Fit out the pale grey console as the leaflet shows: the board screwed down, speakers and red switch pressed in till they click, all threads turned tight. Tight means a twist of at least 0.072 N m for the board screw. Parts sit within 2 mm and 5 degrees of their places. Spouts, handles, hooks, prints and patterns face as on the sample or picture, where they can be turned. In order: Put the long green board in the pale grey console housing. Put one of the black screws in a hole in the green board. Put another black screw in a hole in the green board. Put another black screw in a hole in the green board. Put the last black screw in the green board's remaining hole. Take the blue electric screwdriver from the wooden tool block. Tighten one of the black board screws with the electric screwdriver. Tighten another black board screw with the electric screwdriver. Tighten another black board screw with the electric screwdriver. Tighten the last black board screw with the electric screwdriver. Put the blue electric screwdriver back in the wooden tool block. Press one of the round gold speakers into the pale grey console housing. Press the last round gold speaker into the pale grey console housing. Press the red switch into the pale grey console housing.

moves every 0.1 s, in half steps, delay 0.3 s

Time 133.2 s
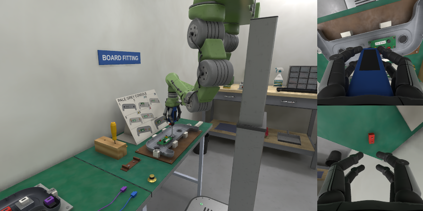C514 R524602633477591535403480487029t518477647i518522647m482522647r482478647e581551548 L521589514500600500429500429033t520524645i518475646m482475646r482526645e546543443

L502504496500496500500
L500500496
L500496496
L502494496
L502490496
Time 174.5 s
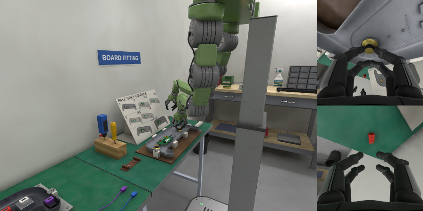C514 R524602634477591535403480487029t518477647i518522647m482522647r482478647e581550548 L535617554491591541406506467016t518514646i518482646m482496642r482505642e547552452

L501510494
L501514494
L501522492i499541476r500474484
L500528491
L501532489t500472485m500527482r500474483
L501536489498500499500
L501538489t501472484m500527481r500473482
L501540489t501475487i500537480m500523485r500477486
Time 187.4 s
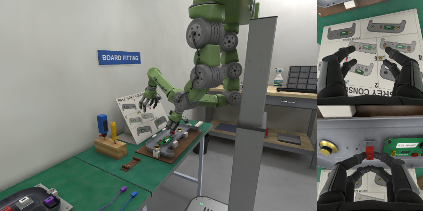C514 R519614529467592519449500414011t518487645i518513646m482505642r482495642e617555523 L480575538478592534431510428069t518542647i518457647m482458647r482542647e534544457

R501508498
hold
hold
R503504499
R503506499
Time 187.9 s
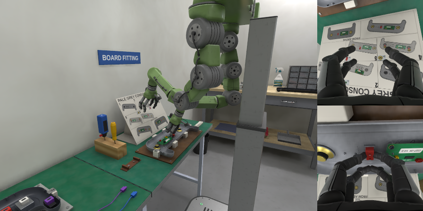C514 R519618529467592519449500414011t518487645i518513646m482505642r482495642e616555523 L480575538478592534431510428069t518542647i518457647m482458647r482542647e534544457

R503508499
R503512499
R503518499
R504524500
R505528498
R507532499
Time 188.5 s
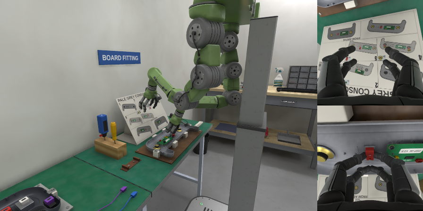C514 R519619529467592519449500414011t518487645i518513645m482505642r482495642e616555523 L480575538478592534431510428069t518542647i518457647m482458647r482542647e534544457

R507536499
R507538499
R507538499
hold
R508540501
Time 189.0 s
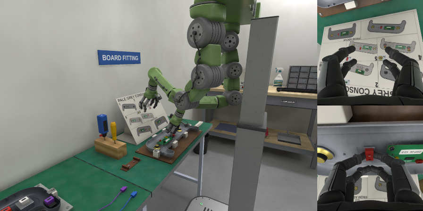C514 R519619529466592519449499414011t518486645i518512644m482505642r482495642e616555523 L481574538478591534431510428069t518542647i518457647m482458647r482542647e534544457

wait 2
R507536499
R506532501
R506524501
R504514500
R504506500
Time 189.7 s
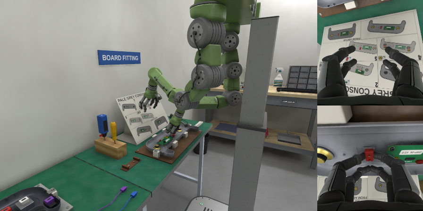C514 R519619529467592519449500414011t518486644i518512644m482505642r482495642e616555523 L481575538478591534431510428069t518542647i518457647m482458647r482542647e534544457

R503500499
R502496501
R501496498
R501496498
hold
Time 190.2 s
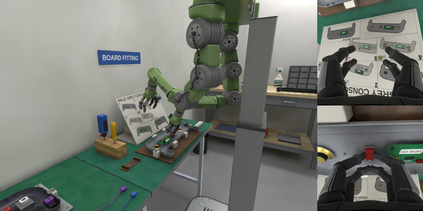C514 R519619529468593519449500414011t518486645i518513645m482505642r482495642e616555523 L480575538478592534431510428069t518542647i518457647m482458647r482542647e534544457

hold
Rt500524487i500465479m500474483r500526483
R501498498t500509497i500487495m500490496r500510496
Rt500499500i500500501m500500501r500500501
Rt500499500i500501500m500501500r500499500
Rt500499499i500501499m500501499r500499499
Rt500499499i500502499m500501499r500499499
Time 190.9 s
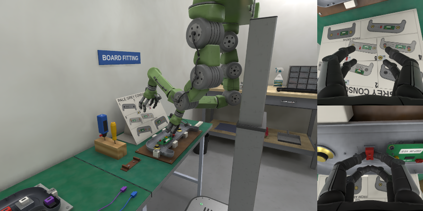C514 R519618529467592519449500414013t518485646i518514646m482506643r482495643e616555523 L480575538478592534431510428069t518542647i518457647m482458647r482542647e534544457

Rt500495500i500506500m500507501r500493501
Rt500493500i500507500m500511502r500489502
Rt500495501i500505501m500512503r500488503
Rt500499501m500509502r500491502
Rt500500501r500494502
Rm500503501
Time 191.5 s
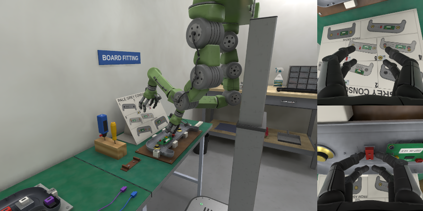C514 R519618529467592519449500414026t518479645i518520646m482513644r482487644e616555523 L480575538478592534431510428069t518542647i518457647m482458647r482542647e534544457

R500502500m500502501
Rr500499500
hold
R503500499
hold
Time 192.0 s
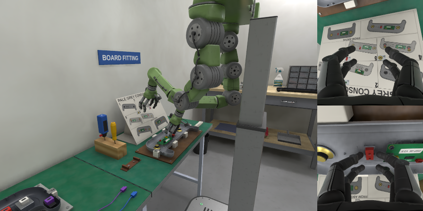C514 R519619529467592519449500414030t518477647i518523647m482522646r482478647e616555523 L480575538478592534431510428069t518542647i518457647m482458647r482542647e534544457

hold
R501492498t500494500i500506500m500506500r500494500
R501482498t500489500i500512500m500512500r500489500
R503462499t500486500i500514500m500514500r500486500
R504444500
R510420498496500500500
R519408498489498499500
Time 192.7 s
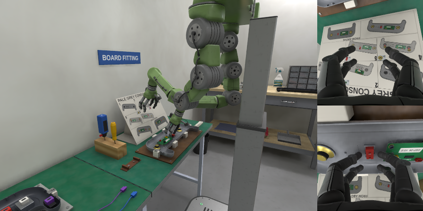C514 R519617529467592519449500414041t518471647i518528647m482528647r482472647e616555523 L480575538478592534431510428069t518542647i518457647m482458647r482542647e534544457

R529412498485498500500
R537430497481498498500i500501500m500501500
R532456497483498499500
R523478497487498499500
R512490499494498499500
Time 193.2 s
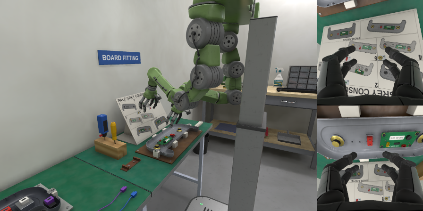C514 R523598529467593513450494414060t518462647i518537647m482537647r482463646e619553522 L480575538478592534431510428069t518542647i518457647m482458647r482542647e534544457

hold
R503500499
hold
hold
hold
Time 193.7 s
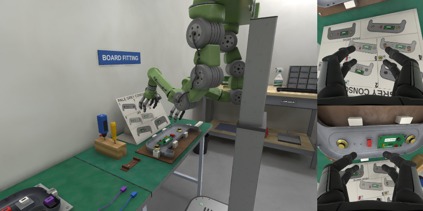C514 R528591529467594503451486414060t518462647i518538647m482538647r482462646e622552519 L480575538478592534431510428069t518542647i518457647m482458647r482542647e534544457

hold
hold
hold
hold
R501498498
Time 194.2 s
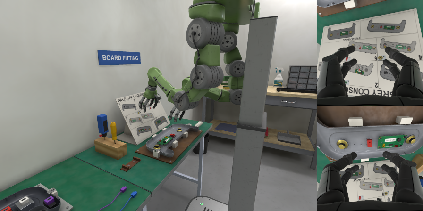C514 R528591529467594503451486414060t518462647i518538647m482538647r482462646e622552519 L480575538478592534431510428069t518542647i518457647m482458647r482542647e534544457

hold
hold
hold
hold
hold
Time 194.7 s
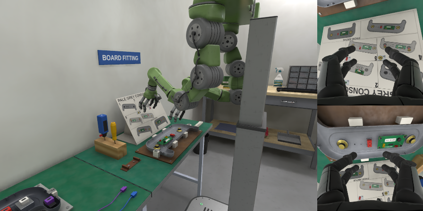C514 R528591529467594503451486414060t518462647i518538647m482538647r482462646e622552519 L480575538478592534431510428069t518542647i518457647m482458647r482542647e534544457

done
